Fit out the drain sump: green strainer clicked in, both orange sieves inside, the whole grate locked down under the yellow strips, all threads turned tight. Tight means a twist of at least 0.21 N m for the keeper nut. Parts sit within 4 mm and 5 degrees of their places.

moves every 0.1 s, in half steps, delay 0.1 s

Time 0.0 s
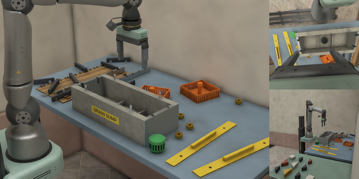C524 R497625584500600500430500571110e410561558

hold
R500492500
R500480498
R507480486500512500500
R518488467500526500500
R529510448498540502500
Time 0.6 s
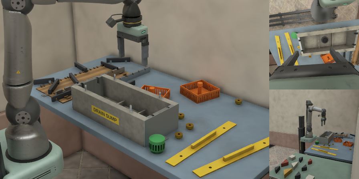C524 R498621581500600500435500576110e410561558

R536536436498552504500
R540558429498558502500
R538568431498554502500
R534572434500552502500
R536572436500552502500
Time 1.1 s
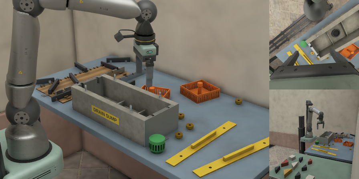C524 R508634564497600499478500598110e419562558

R534574438498550502500
R534576442498548502500
R527582448500540500500
R520590463500530500500
R513590477500518500500
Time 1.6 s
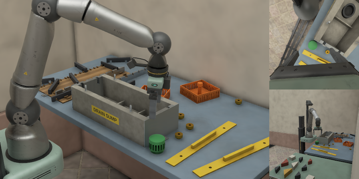C524 R516656548495600501521500598110e433566557

R505584492
R500562498
R500536500500500500500
R500514500
hold
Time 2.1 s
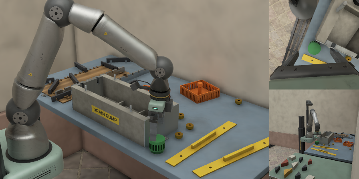C524 R517673546495600502527500596110e442569557

hold
R500500500500500500468
R500506500
R500512500
R500526500
R500540500
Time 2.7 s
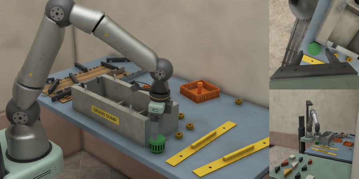C524 R517675546495600502527500596078e443570557

R500544500
R500542500
R500532500
R500522500
R500510500
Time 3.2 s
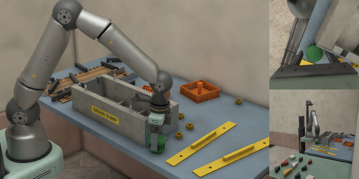C524 R517685546495600502527500596078e448572557

R500504500500500500460
R500500500500500500460
R500500500500500500460
R500500500500500500490
R500498500500500500490
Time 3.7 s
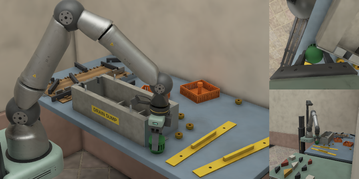C524 R517686546495600502527500596054e449573557

R500486500500500500490
R500468500
R498434500
R500404500
R500392500
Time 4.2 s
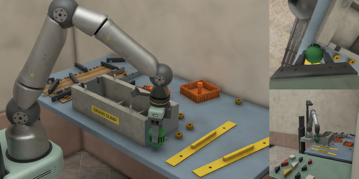C524 R517676546495600502527500596054e445571557

R498392506500496500500
R486404527500486500500
R473422550500474500500
R461452573500462500500
R452478589500454502500
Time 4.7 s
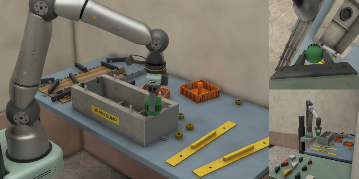C524 R513650554496600501513500599054e431565557

R448494600500452502500
R448500600500450500500
R446502598500450500500
R448508596500450500500
R452528591500454500500
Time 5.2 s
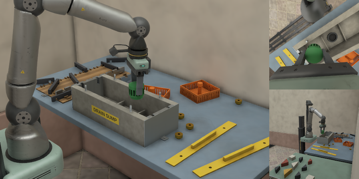C524 R499649580495600498466500594054e419562560

R455550585500458502500
R459568577502460502500
R464578566502466500500
R473582550500476500500
R482582533500484500500
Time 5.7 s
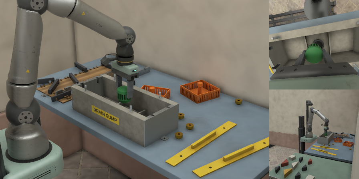C524 R487666602496600496434500575054e420562564

R491558517502490500500
R498530506
R500510500
hold
hold
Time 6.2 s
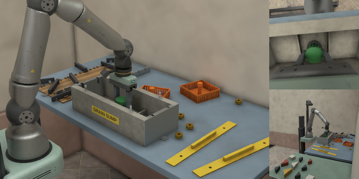C524 R486677605496600497430500571054e426564568

R500500500
hold
R500504500
R500508502498502498500
R500514502
R500520500
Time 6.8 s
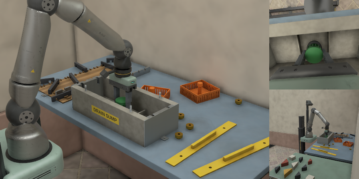C524 R486678605497600496430501572054e427565569

R502524500
R500524500
R500526500
R500524500
R500526500
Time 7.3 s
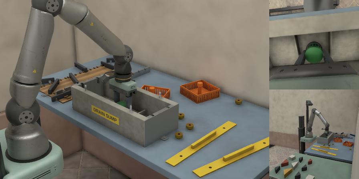C524 R486683605496600496430500572054e430566570

R500530500
R500532500
hold
R500528500
R500522500
R500514500
R500504500
R500500500
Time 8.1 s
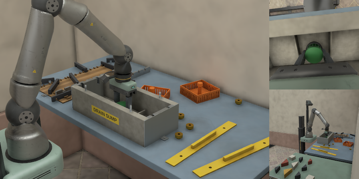C524 R486683605497600496430500572054e430566570

R500496500
hold
hold
R500496500500500498516
hold
hold
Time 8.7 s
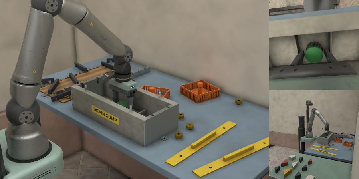C524 R486683605497600496430501572070e429566570

hold
R500494500
R500480500
R502454502
R506424504
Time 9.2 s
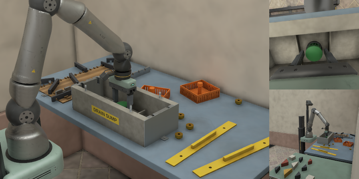C524 R486679605497600496430501572070e428565569

R523416513502502498480
R548430529504504496500
R573456545508506494500
R590482556509506491500e560520522
R596496560509508491500e570526528
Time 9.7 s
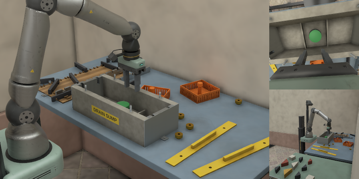C524 R498662613502600500433501574050e426564568

R598500560509510489500e568530530
R598500562509508489500
R598502560509508489500
R598502560509508487500
R598502562509508487500
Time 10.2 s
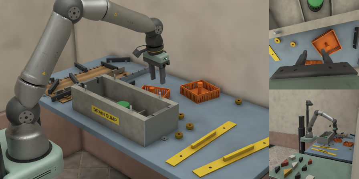C524 R525661629510599508439500579050e445573577

R598502562509508487500
R598502560509508487500
R598500560509508487500
R598502560507508488500
R596500558507508488500
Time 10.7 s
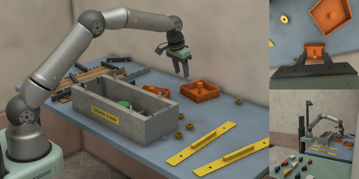C524 R552661645522597514445500584050e462589588

R594502558507508488500
R579514547507506490500
R552536533505504492500
R527540516
R510534507
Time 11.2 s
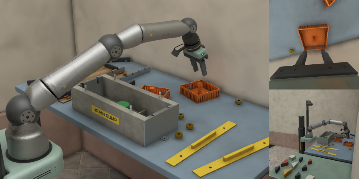C524 R571666657530594518450500586050e476614599

R504522502
hold
hold
hold
R498510500500502500500
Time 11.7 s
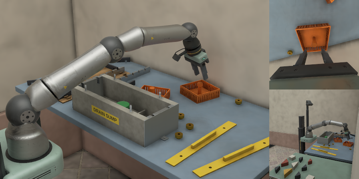C524 R572670658531593518450500586050e477617599

R496522502
R498538502
R500550500
R500548500
R500536500
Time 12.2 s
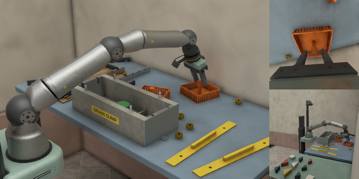C524 R572679658531593518451500587050e477617600

R500520500
R500508498
R500502500
hold
hold
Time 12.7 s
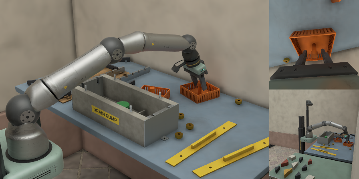C524 R572683658531593518451500587050e477617600

R500498500500500500460
R500500500500500500460
R500500500500500500460
R500500500500500500490
R500498500500500500490
R500488498500500500490
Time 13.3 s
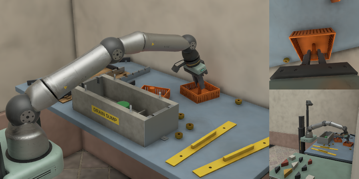C524 R572683658531593518451500587022e477617600

R498472496
R487444483500498500500
R474422468500496500500
R461412454500496500500
R455420447500494500500
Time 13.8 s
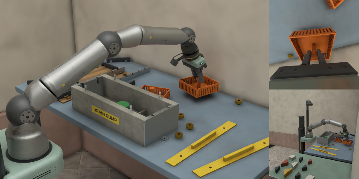C524 R569671654531593518449500586022e474608596

R452424443500494500500
R452426441500494500500
R450432437500494502500
R446442431500494502500
R439460426498494500500
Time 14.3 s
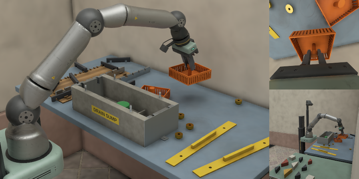C524 R556651638530593520445500583022e460585582

R435480422498492500500
R435492418500492502500
R435498418500492502500
R433500418500492500500
R433500418498492500500
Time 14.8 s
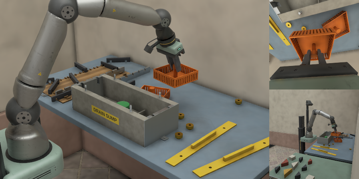C524 R538645617529593522439500579022e441569568

R435498418498492502500
R435500418500492502500
R433498416500492502500
R435498420500492500500
R446500433500494500500
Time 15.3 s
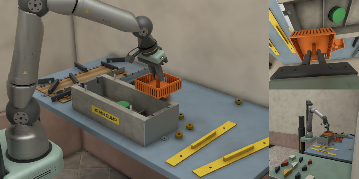C524 R519645594527593524433500574022e420562559

R459504451498496502500
R478518471498496502500
R491530489
R498532496
R500526498
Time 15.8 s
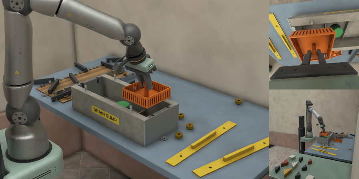C524 R510649583525593525430500571022e411561557

R500514500
hold
hold
hold
R500502500
R500508500502502500500
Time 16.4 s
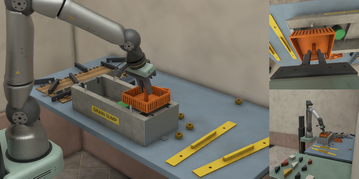C524 R510652583525593525430500571022e413561557

R500526500
R500544498
R500556500
R498558500
R500560500
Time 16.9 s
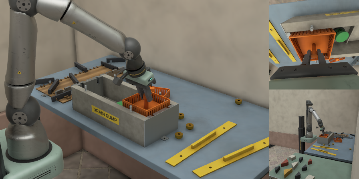C524 R510661582526593526430499572022e417561557

R500560500
R500556500
R500548498
R498534498
R500516500
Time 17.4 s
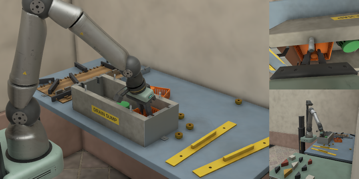C524 R510677582525593526430499572022e427564557

R500506500
R500502500500500500500
hold
hold
R500504500500500500517
hold
